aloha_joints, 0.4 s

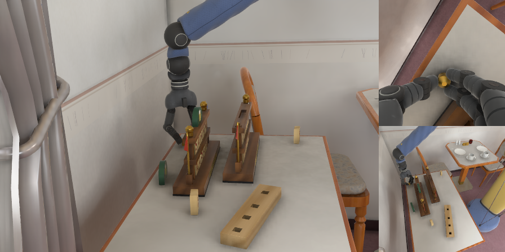R joints 76 46 -113 50 -59 12 -93, 837 -669 29, -2 0 -100, -98 -21 2, 9, tips 0 -17 176, 15 16 178, -15 14 178. Torso joints 863. Base. Camera 978 854 541, -10 -95 -29, -99 12 -5
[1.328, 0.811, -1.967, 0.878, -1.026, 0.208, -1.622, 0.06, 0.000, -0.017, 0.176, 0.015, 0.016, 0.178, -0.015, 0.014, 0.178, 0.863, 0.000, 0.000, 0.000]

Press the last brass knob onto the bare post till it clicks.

[1.355, 0.833, -1.963, 0.917, -1.049, 0.195, -1.616, 0.00, 0.000, 0.010, 0.162, 0.015, -0.006, 0.168, -0.015, -0.007, 0.168, 0.863, 0.000, 0.000, 0.000]
